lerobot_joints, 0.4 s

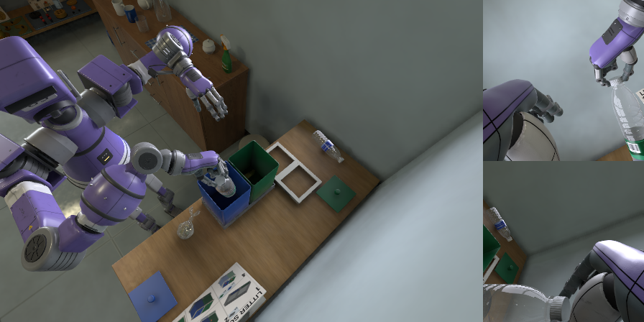R joints 111 21 -75 99 -121 64 -168, 536 81 504, 56 -4 -83, 41 88 23, 13, tips 15 27 124, 15 67 125, 6 44 63, -10 43 56. L joints 86 85 -30 135 82 -71 39, 389 250 547, 41 -11 -91, -88 23 -42, 96, tips 15 12 123, 21 -106 124, 4 -106 125, -13 -107 122. Torso joints 517. Base. Camera 723 -146 1145, -22 43 -88, 87 49 2
{"right_j1.pos": 111.4, "right_j2.pos": 20.8, "right_j3.pos": -75.4, "right_j4.pos": 98.6, "right_j5.pos": -120.6, "right_j6.pos": 64.1, "right_j7.pos": -167.9, "right_grip.pos": 14, "right_thumb_x.pos": 15.4, "right_thumb_y.pos": 27.2, "right_thumb_z.pos": 123.7, "right_index_x.pos": 15.4, "right_index_y.pos": 66.9, "right_index_z.pos": 125.0, "right_middle_x.pos": 6.2, "right_middle_y.pos": 44.4, "right_middle_z.pos": 63.3, "right_ring_x.pos": -9.9, "right_ring_y.pos": 42.5, "right_ring_z.pos": 56.2, "left_j1.pos": 85.5, "left_j2.pos": 84.7, "left_j3.pos": -30.2, "left_j4.pos": 135.1, "left_j5.pos": 82.0, "left_j6.pos": -71.2, "left_j7.pos": 39.0, "left_grip.pos": 100, "left_thumb_x.pos": 15.1, "left_thumb_y.pos": 12.0, "left_thumb_z.pos": 123.1, "left_index_x.pos": 21.1, "left_index_y.pos": -105.7, "left_index_z.pos": 124.2, "left_middle_x.pos": 4.0, "left_middle_y.pos": -106.2, "left_middle_z.pos": 125.3, "left_ring_x.pos": -12.5, "left_ring_y.pos": -106.9, "left_ring_z.pos": 121.5, "t1.pos": 517.3, "forward.pos": 0.0, "left.pos": 0.0, "turn_left.pos": 0.0}

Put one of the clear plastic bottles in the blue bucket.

{"right_j1.pos": 119.3, "right_j2.pos": 7.6, "right_j3.pos": -83.0, "right_j4.pos": 86.8, "right_j5.pos": -118.9, "right_j6.pos": 62.9, "right_j7.pos": -172.3, "right_grip.pos": 0, "right_thumb_x.pos": 16.4, "right_thumb_y.pos": 42.1, "right_thumb_z.pos": 119.5, "right_index_x.pos": 17.5, "right_index_y.pos": 51.7, "right_index_z.pos": 120.5, "right_middle_x.pos": 6.2, "right_middle_y.pos": 44.5, "right_middle_z.pos": 63.3, "right_ring_x.pos": -9.9, "right_ring_y.pos": 42.6, "right_ring_z.pos": 56.1, "left_j1.pos": 85.4, "left_j2.pos": 84.4, "left_j3.pos": -30.4, "left_j4.pos": 135.1, "left_j5.pos": 81.8, "left_j6.pos": -71.2, "left_j7.pos": 39.2, "left_grip.pos": 100, "left_thumb_x.pos": 15.0, "left_thumb_y.pos": 12.0, "left_thumb_z.pos": 123.1, "left_index_x.pos": 21.1, "left_index_y.pos": -105.7, "left_index_z.pos": 124.2, "left_middle_x.pos": 4.0, "left_middle_y.pos": -106.2, "left_middle_z.pos": 125.3, "left_ring_x.pos": -12.5, "left_ring_y.pos": -106.9, "left_ring_z.pos": 121.5, "t1.pos": 517.9, "forward.pos": 0.0, "left.pos": 0.0, "turn_left.pos": 0.0}
